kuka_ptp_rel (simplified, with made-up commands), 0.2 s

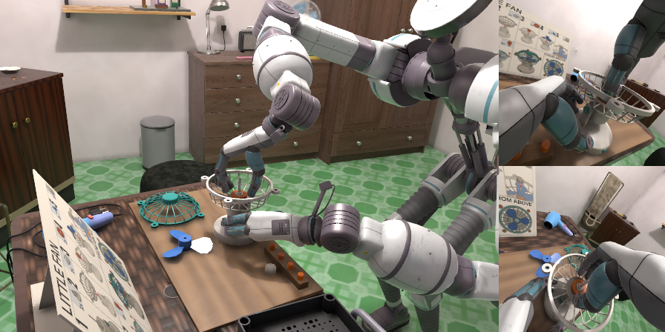R joints 145 14 -114 92 78 -93 128, 808 6 864, 0 -1 -100, 60 -80 1, 44, tips 21 26 153, 33 90 154, 9 90 154. L joints 64 34 -28 103 67 -42 37, 806 49 776, 3 -84 -54, -98 7 -17, 71, tips 19 -11 154, 30 -112 155, 8 -93 154. Torso joints 276. Base. Camera 1246 836 1338, -45 -80 -40, -88 47 5

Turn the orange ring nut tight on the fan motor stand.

R: PTP_REL {A1 0.81, A2 5.07, A3 -0.38, A4 6.14, A5 -7.44, A6 10.80, A7 -15.63}
R: GRIP(45.1)
